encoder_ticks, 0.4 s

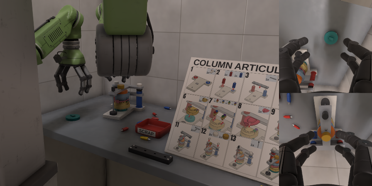R joints -25 8 66 42 125 129 73, 588 -2 160, 26 -4 -97, 14 99 0, 44, tips 18 -30 147, 18 30 146, -18 30 146, -18 -30 146. L joints -9 -19 78 59 105 165 16, 471 134 125, -1 0 -100, 14 99 0, 74, tips 18 45 147, 18 -45 147, -18 -45 147, -18 45 147. Torso joints 745. Base. Camera -383 -356 364, 93 26 -25, 27 -96 1
1765,2140,2797,2526,3470,3519,2884,44,18,-30,147,18,30,146,-18,30,146,-18,-30,146,1942,1834,2932,2722,3240,3926,2230,74,18,45,147,18,-45,147,-18,-45,147,-18,45,147,745,0,0,2048

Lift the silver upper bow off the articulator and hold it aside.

1765,2135,2739,2552,3510,3458,2922,44,18,-30,147,18,30,146,-18,30,146,-18,-30,146,1942,1834,2932,2721,3240,3926,2230,74,18,45,147,18,-45,147,-18,-45,147,-18,45,147,745,0,0,2048
